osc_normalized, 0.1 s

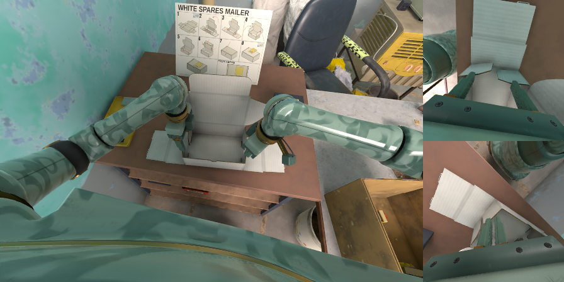R 395 -45 107, 3 19 -98, -83 55 8, 7. L 413 181 84, 0 -8 -100, 100 3 -1, 79. Base. Head 13 59. Camera 112 15 613, 50 12 -86, 23 -97 0

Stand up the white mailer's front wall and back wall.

[0.047, -0.170, -0.010, -0.049, 0.035, -0.193, 0.84, 0.000, 0.000, 0.000, 0.000, 0.000, 0.000, -0.44, 0.000, 0.000, 0.000, 0.000, 0.000]
